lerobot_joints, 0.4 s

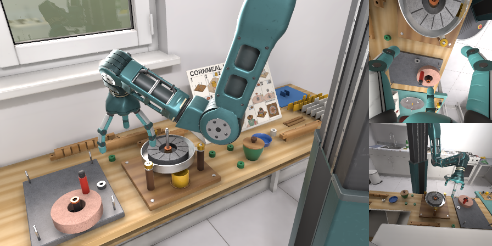R joints 8 8 111 -34 -95 -130, 433 -107 187, 1 0 -100, -38 92 0, 139, tips 0 -78 153, 67 39 153, -67 39 153. Torso joints 820. Base. Camera 140 552 633, 16 -85 -50, -98 -18 -2
{"j1.pos": 7.6, "j2.pos": 8.0, "j3.pos": 111.2, "j4.pos": -33.7, "j5.pos": -95.2, "j6.pos": -130.2, "grip.pos": 94, "thumb_x.pos": 0.0, "thumb_y.pos": -78.3, "thumb_z.pos": 152.6, "index_x.pos": 67.5, "index_y.pos": 39.0, "index_z.pos": 152.6, "middle_x.pos": -67.2, "middle_y.pos": 38.8, "middle_z.pos": 152.5, "t1.pos": 819.5, "forward.pos": 0.0, "left.pos": 0.0, "turn_left.pos": 0.0}

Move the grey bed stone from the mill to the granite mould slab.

{"j1.pos": 23.7, "j2.pos": 3.8, "j3.pos": 120.9, "j4.pos": -30.2, "j5.pos": -96.3, "j6.pos": -139.7, "grip.pos": 95, "thumb_x.pos": 0.0, "thumb_y.pos": -78.0, "thumb_z.pos": 152.8, "index_x.pos": 68.2, "index_y.pos": 39.5, "index_z.pos": 152.9, "middle_x.pos": -67.4, "middle_y.pos": 39.2, "middle_z.pos": 152.4, "t1.pos": 819.5, "forward.pos": 0.0, "left.pos": 0.0, "turn_left.pos": 0.0}
